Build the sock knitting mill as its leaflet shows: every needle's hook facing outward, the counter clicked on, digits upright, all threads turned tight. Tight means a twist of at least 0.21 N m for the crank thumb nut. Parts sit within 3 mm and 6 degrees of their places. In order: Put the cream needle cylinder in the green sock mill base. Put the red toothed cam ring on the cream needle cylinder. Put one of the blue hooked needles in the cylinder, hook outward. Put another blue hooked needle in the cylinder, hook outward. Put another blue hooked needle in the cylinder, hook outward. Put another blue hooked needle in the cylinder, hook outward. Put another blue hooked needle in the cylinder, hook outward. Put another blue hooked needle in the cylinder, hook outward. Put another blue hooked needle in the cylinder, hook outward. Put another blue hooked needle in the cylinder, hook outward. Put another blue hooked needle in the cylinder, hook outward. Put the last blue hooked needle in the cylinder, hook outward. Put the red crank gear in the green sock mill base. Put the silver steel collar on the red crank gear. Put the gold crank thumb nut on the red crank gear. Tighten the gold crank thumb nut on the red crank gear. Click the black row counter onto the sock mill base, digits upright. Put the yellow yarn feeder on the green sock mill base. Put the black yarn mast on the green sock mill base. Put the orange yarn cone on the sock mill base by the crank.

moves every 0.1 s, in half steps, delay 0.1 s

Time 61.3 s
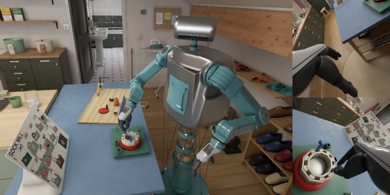C527 R471673483498600499428498430003t516534625i516558626m507545563e487634573 L571677414512599509588485546096t515512623i521394624m504394625e646633459

R500478500t500496500i499504500
R498458503t500498500m500499502
R488452509500502500500t499496500i499505500m500501504
R475454519502504501500i500504500m500500505
R452460541505510504500m500499503e476470527
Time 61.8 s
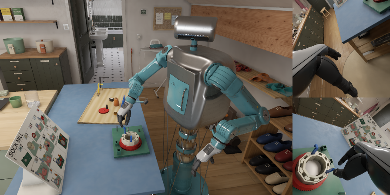C527 R469663485497600500428498431010t515529625i515564626m507545566e484631574 L571677414512599509588485546096t515512623i521394624m504394625e646633459

R428468566506514505500m500497505
R420478582508518503500m500498505
R421484591509520505500
R428490599509520507500
R435494606509520507500m500501502
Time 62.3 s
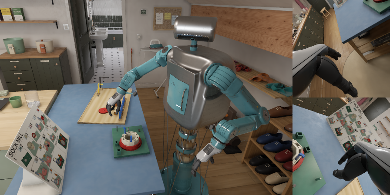C527 R449657507493599507418498443010t515528625i515565626m507543572e481623589 L571677414512599509588486546096t515512623i521394624m504394625e646633459

R444498611511522506500e509464573
R453498613512524504500
R463500616512524504500
R473504619512524504500
R485508623512524504500
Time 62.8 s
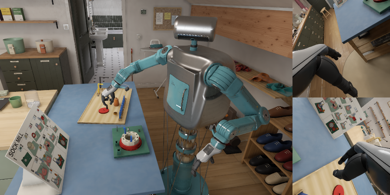C527 R437657538491598519407499462011t515528625i515565626m507543574e486614609 L571677414512599509588486546096t515512623i521394624m504394625e646633459

R495510623512524504500
R506512622513522503500
R515516621513522503500
R525518618513522503500
R534520615512522501500
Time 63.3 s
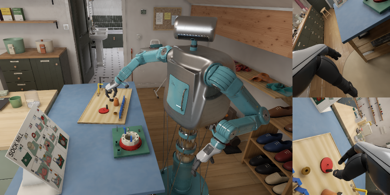C527 R441661574494594532401499484011t515528625i515565626m507543574e497599626 L571677414512599509588486546096t515512623i521394624m504394625e646633459

R544522613511522499500
R550526608511520499500
R555532599510518500500
R555536586508514499500
R543536562506510499500
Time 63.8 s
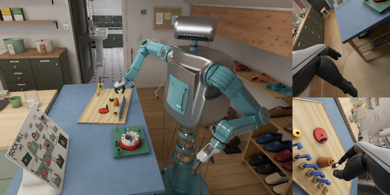C527 R454669601500591541400500500011t515528625i515565626m507543574e505581634 L571677414512599509588486546096t515512623i521394624m504394625e646633459

R529532535503506500500
R513520515503504500500
hold
hold
hold
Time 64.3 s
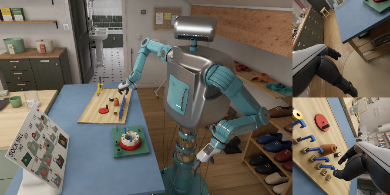C527 R457673604501591542400500502011t515528625i515565626m507543574e505581634 L571677414512599509588485546096t515512623i521394624m504394625e646633459

R498514499
R497528498502498501500t500503500i500497500
R500532497t500506500i500494500
R498528499
R500516500t500505500i501494500
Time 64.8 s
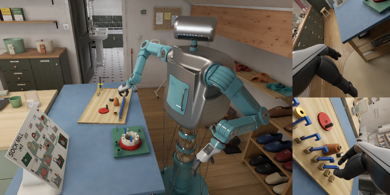C527 R456679604500590543400499502003t515534625i516559626m507543574e505587633 L571677414512599509588485546096t515512623i521394624m504394625e646633459

R500506500t500505500i501494500
Rt500505500i501494500
R500498500t500503499i500497499
R500484500t501507497i501492497m500500499
R500470500t501512495i502488494m500500497
